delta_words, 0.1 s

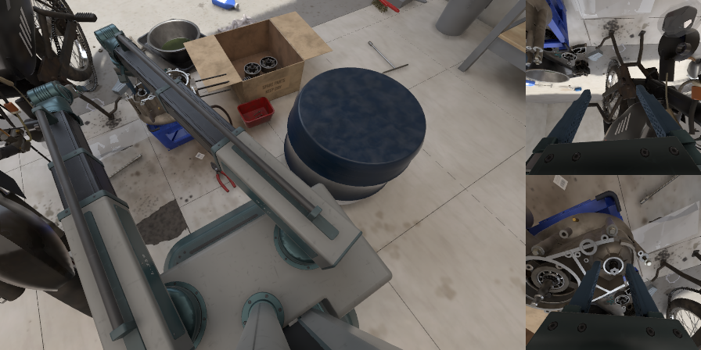R -508 676 722, -12 99 11, -99 -11 -11, 44. L -679 582 600, -47 59 66, -81 0 -59, 80. Camera 989, 0 90 44, 100 0 0

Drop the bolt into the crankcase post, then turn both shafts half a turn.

R left 2 down 4 away 1 tipnear 6 cw 7 tipright 5 L tipaway 0
